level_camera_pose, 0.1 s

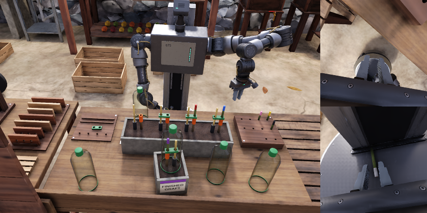R 94 1395 1545, 5 70 71, 100 0 -7, 23. L 454 843 1122, -1 100 0, -92 0 -40, 21. Base. Camera 1689, 1 63 77, 100 -2 0
R523849636505570571600500493023 L613711531499600500408500460021 B500500500

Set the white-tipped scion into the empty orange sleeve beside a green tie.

R523852637505571570600500493023 L614711531
